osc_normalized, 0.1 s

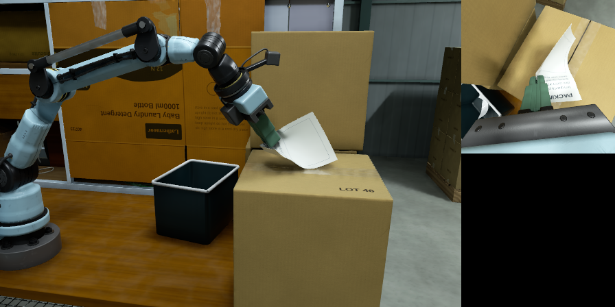R 586 20 310, 47 38 -80, 62 -79 0, 2. Camera 649 -721 494, -18 94 -28, 98 19 0

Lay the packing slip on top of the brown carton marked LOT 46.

[0.047, 0.006, -0.057, 0.001, -0.002, -0.007, 1.00]
